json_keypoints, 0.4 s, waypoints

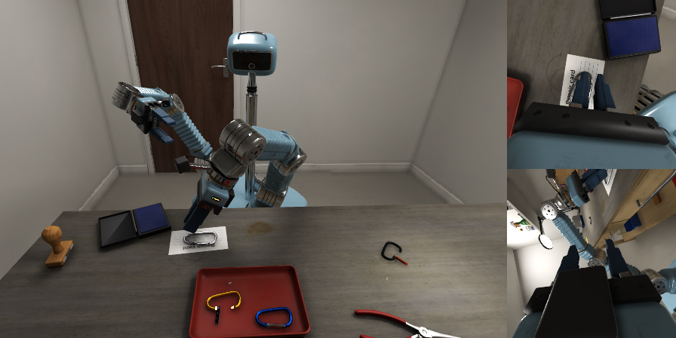R 457 109 1043, -3 96 -28, 7 -28 -96, 50. L 575 355 918, 41 -32 -85, -63 -78 -1, 14. Camera 848 765 1312, -67 -57 -47, -66 75 3
{"right": {"points": [460.4, -6.4, 1076.7, 454.3, 118.4, 1076.2, 459.1, 98.9, 1009.4]}, "left": {"points": [525.4, 393.0, 1020.7, 563.9, 341.3, 918.1, 585.3, 367.8, 918.4]}}

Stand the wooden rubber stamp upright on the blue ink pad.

{"right": {"points": [460.5, -6.6, 1076.6, 454.3, 118.2, 1076.1, 459.1, 98.7, 1009.4]}, "left": {"points": [584.3, 326.1, 1014.7, 662.8, 269.6, 941.6, 678.4, 299.9, 942.9]}}
